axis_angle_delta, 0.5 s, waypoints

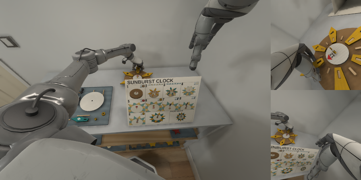R 449 2 1325, 0 0 -100, 100 0 0, 104, tips 9 -10 133, 25 112 135, 7 113 135, -11 113 131. L 795 336 902, 16 7 -98, -37 93 0, 14, tips 16 -30 122, 18 -71 124, 7 -48 70, -11 -46 62. Base. Head 26 49. Camera 127 36 1479, 59 29 -76, 44 -90 0

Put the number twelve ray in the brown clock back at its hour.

right position: 0.0 0.0 0.0; thumb: 0.0 0.0 0.0; index: 0.0 0.0 0.0; ring: 0.0 0.0 0.0
left position: 0.0 0.0 -1.8; rotation: 0.70 -0.71 -0.01 1.5; gripper: 0.0; thumb: -0.1 -0.6 -0.2; index: 0.1 0.6 -0.2; middle: 0.0 0.0 0.0; ring: 0.0 0.1 0.0
base: 0.0 0.0 0.0
